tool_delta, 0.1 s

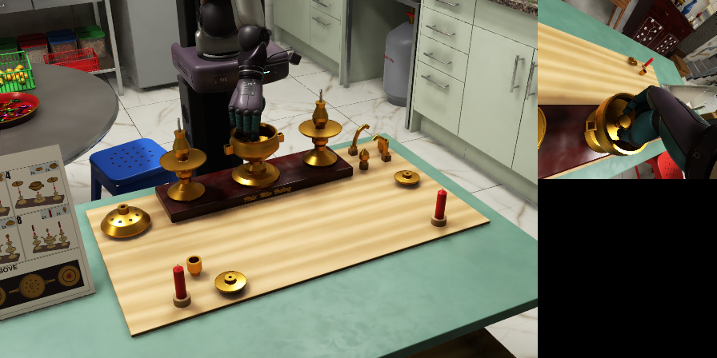R -51 664 1343, 0 100 0, -15 0 -99, 19, tips 13 21 125, 18 66 127, 7 44 70, -10 42 62, -22 41 56. Base. Camera 809, -1 50 86, 100 3 0

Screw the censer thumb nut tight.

R500500500500500500492t485507500i514493500m500500500r500500499l500500500 B500500500
